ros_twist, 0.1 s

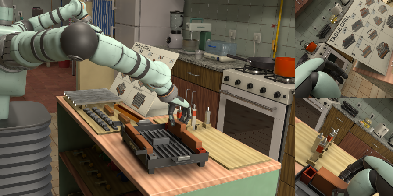R 526 -423 955, 4 16 -99, 99 -15 1, 14, tips 13 25 105, 19 50 106, 4 52 105. L 509 369 1117, 0 -1 -100, -90 44 0, 40, tips 13 -13 104, 18 -65 105, 3 -66 105. Base. Camera -73 -1350 1340, 44 86 -27, 89 -45 4

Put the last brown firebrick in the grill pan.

right_twist: {linear: {x: -0.001, y: -0.005, z: -0.019}, angular: {x: 0.20, y: -0.01, z: 0.00}}
right_gripper: {position: 0.000}
right_thumb: {thumb_x: 0.000, thumb_y: 0.000, thumb_z: 0.000}
right_index: {index_x: 0.000, index_y: 0.000, index_z: 0.000}
right_middle: {middle_x: 0.000, middle_y: 0.000, middle_z: 0.000}
left_twist: {linear: {x: 0.000, y: 0.000, z: 0.000}, angular: {x: 0.00, y: 0.00, z: 0.00}}
left_gripper: {position: 0.040}
left_thumb: {thumb_x: 0.000, thumb_y: 0.000, thumb_z: 0.000}
left_index: {index_x: 0.000, index_y: 0.000, index_z: 0.000}
left_middle: {middle_x: 0.000, middle_y: 0.000, middle_z: 0.000}
cmd_vel: {linear: {x: 0.000, y: 0.000}, angular: {z: 0.00}}
